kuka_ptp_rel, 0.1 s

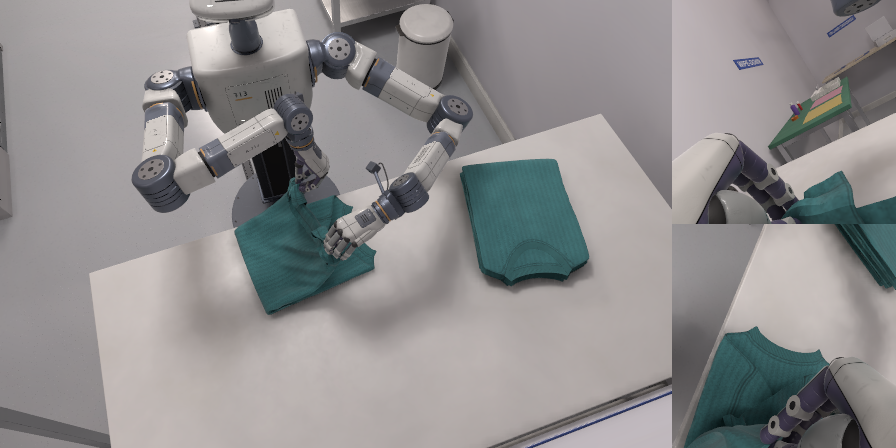R joints 104 8 -80 113 92 -94 28, 357 50 198, 7 -51 -86, 30 83 -47, 0, tips 13 40 125, 25 48 125, 4 51 126, -13 47 122, -28 49 109. L joints 64 49 -55 101 118 -46 -36, 554 77 197, 9 -58 -81, -30 76 -57, 0, tips 14 -39 125, 20 -54 126, 4 -53 127, -13 -47 122, -28 -49 109. Torso joints 598. Base. Camera 1085 -11 1333, -45 9 -89, 26 97 -4

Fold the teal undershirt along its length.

R: PTP_REL {A1 -0.16, A2 -0.36, A3 -0.27, A4 -0.26, A5 -0.25, A6 0.11, A7 0.16}
L: PTP_REL {A1 -0.69, A2 0.33, A3 0.35, A4 0.10, A5 0.50, A6 0.14, A7 -0.72}
L: GRIP(0.0)
